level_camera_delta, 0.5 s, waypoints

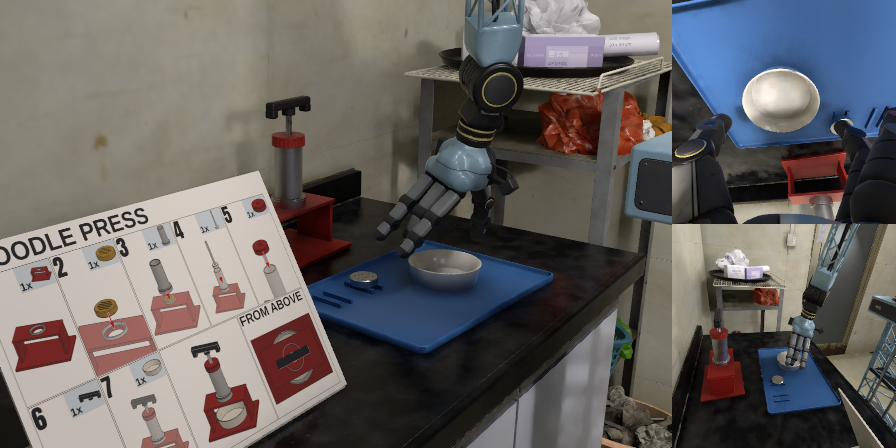R 189 450 1383, -18 97 18, -77 -3 -63, 142, tips 0 -84 176, 30 125 157, 0 81 178, -30 121 160. Camera 537, 0 30 95, 100 -1 0

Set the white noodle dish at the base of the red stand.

R500506500501499500499t500499500i500500500m500500500r500503497
